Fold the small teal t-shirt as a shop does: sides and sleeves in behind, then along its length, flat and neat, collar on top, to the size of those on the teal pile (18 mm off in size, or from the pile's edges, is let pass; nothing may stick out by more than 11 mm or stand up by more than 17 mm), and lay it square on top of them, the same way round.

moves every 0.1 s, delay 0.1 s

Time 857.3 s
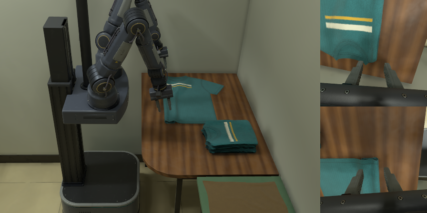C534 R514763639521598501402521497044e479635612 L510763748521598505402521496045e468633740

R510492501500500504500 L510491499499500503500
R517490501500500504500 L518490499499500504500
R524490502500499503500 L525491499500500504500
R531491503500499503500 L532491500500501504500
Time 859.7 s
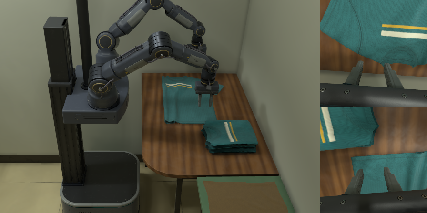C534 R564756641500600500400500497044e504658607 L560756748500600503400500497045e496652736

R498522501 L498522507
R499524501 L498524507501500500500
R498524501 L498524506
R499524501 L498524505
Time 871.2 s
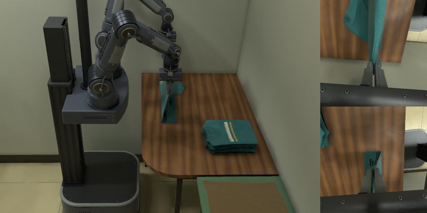C534 R518738639500600500400500497004e469634599 L515738751499600503400500497004e456629743

L495496500
hold
hold
R499499499
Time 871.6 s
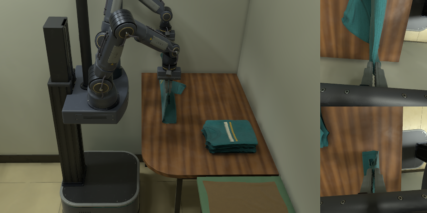C534 R517736639500600500400500497004e467633598 L513737751499600503400499497004e453629744

hold
hold
hold
R510502500500499503500 L509501500500500503500
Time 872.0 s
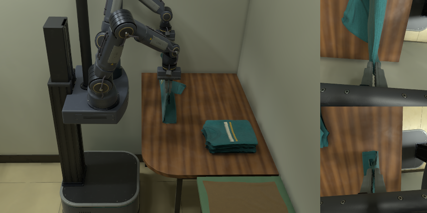C534 R517736639500600500400500497004e467633598 L513737751499600503400499497004e453629744

R519505501499499506500 L519504501500500505500
R522510501499500507500 L522510501500500506500
R518513501500500505500 L517513501500500505500
R514516501500500504500 L514516501500500504500
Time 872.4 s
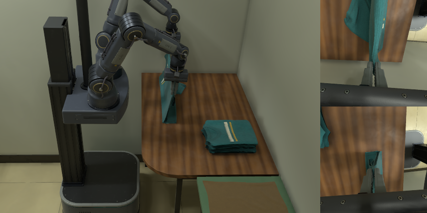C534 R524739639492600500400492496004e475636600 L521740751492600503400492497004e463631741

R513519501499500504500 L514518501500500504500
R514520501499500505500 L514520501500500505500
R514520500500500505500 L513520501499500505500
R514520500500500505500 L513520501499500505500
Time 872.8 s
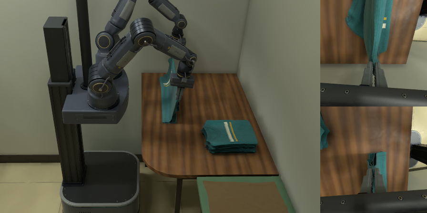C534 R530747640485599499401485496004e486642602 L527747752485599503401485497004e476636738

R513520500500500505500 L513520501500500505500
R513521501500500505500 L513521501500500505500
R512521501499500505500 L513520501500500505500
R513521501499500505500 L512520501500500505500
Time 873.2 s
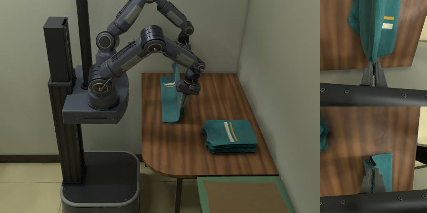C534 R536756640477597499403477496004e496650604 L533756752478597503403478497004e488645737

R513519501500500505500 L513519500500500505500
R512518500500500505500 L512518501499500505500
R512516500499500505500 L512516501499500504500
R513515501499500504500 L513515501500500504500
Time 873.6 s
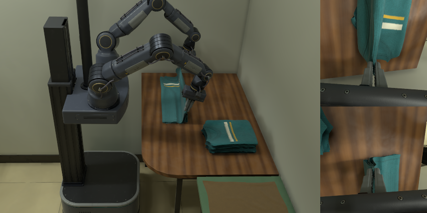C534 R542764640470595499405470496004e505660607 L538764752470595502405470497004e498654736

R514514501500500503500 L514514501500500504500
R514514501500500503500 L514514501500500504500
R515514501500500504500 L515514501500500503500
R516514501500500504500 L516514501500500503500
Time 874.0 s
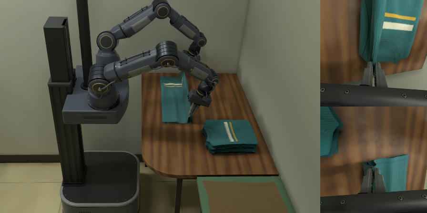C534 R548771640465594499407465496004e511669609 L544771752464593502407465497004e505664736

R515513501500500504500 L515513502500500504500
R514512501499500503500 L514512501500500504500
R513511501499500503500 L513511501500500504500
R512509501500500504500 L512509500499500503500
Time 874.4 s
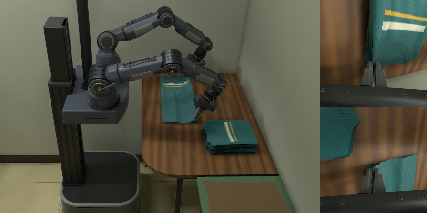C534 R555776640459591498409459496004e517680613 L551776752459591502409459497004e511676735

R510508500500500504500 L510508501499500503500
R507505500500500504500 L507505501500500504500
R503503500499500503500 L504503500500500504500
R501501500500500502500
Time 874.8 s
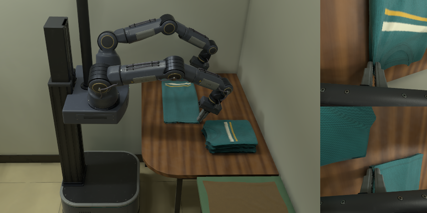C534 R559779641454589499411454496004e520690617 L555779753454589502411454497004e515687736

hold
hold
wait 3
R499499499499501500518 L499499500500500500518
R499498499499501499500
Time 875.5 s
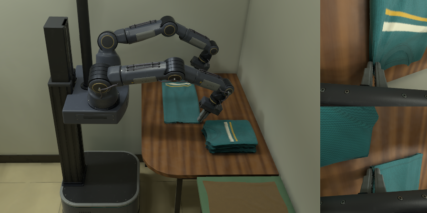C534 R559780641453588499412453496004e520692618 L556780753453588502412453497004e516690736

R501498500500500498500 L500498500501500499500
R502497500500500496500 L502497500501500497500
R505496500500500496500 L505495500501500496500
R506494500500500496500 L506495500500500495500
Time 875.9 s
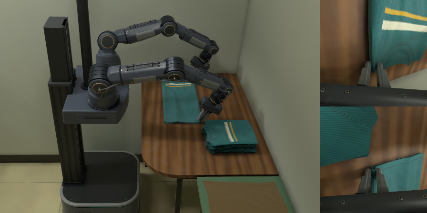C534 R560779641455589498411455498018e520690617 L556779753455589502411455497020e515689736

R508494501501500496500 L507494500500500495500
R507493501501500495500 L507493500500500496500
R506492500500500495500 L506492499501500496500
R503491500500500495530 L504491499501501495530
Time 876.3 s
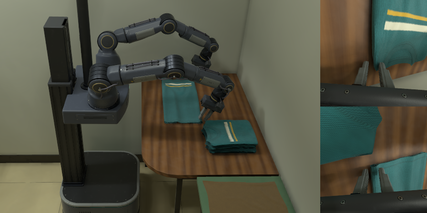C534 R563777641461592499408460497022e520688617 L559777753460592502408460497022e515686736

R500488500500501495500 L501487498500502494500
R498483500500503494500 L500483497499503494500
R497478501499504493500 L499479495499504493500
R496476502499504492500 L499476495499504493500
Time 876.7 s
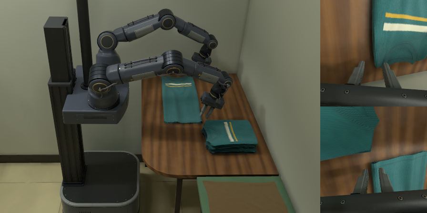C534 R564772641467595499405467499022e517681615 L561772752468595503405468499046e512678735

R494478502500504492500 L499477493500504493500
R494481502500504493500 L499481493500503493500
R495488501 L500488495
L500495498500501498500
